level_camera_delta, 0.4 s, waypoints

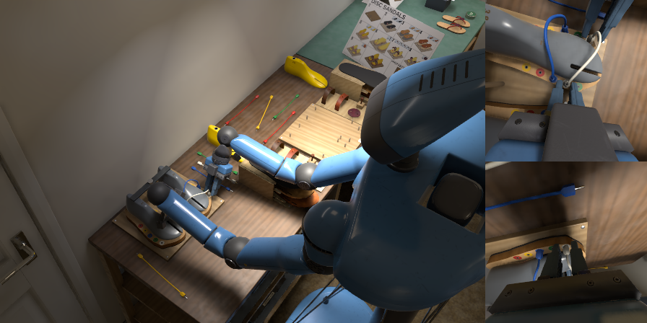R -113 1407 1113, -29 87 -41, 80 -2 -60, 21. L -206 1409 1031, 26 88 39, 84 -1 -54, 16. Base. Camera 2285, 0 75 67, 100 0 0

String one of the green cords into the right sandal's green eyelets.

R500501500500500500495 L500501499500500500499 B500500500
